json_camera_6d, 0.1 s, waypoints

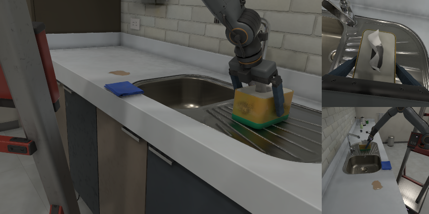R 310 -7 901, 36 72 59, 61 30 -74, 128. Camera 1193, 5 -94 -35
{"arm": {"position": [0.310, -0.007, 0.901], "rotation": [0.708, -0.623, 0.332, 0.608, 0.300, -0.735], "gripper": 0.128}}

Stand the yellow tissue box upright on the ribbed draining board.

{"arm": {"position": [0.310, -0.007, 0.901], "rotation": [0.707, -0.625, 0.330, 0.609, 0.302, -0.734], "gripper": 0.128}}
